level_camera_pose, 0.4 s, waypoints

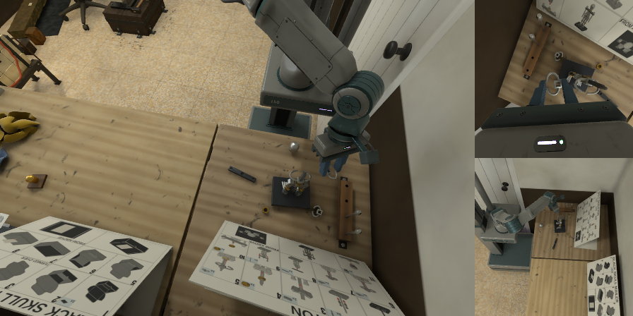R 232 536 213, 8 96 -27, -96 0 -30, 31. Base. Camera 1526, -2 91 42, 100 2 0
R558634303508596473404500470031 B500500500

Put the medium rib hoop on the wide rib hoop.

R552626302519596480427500431022
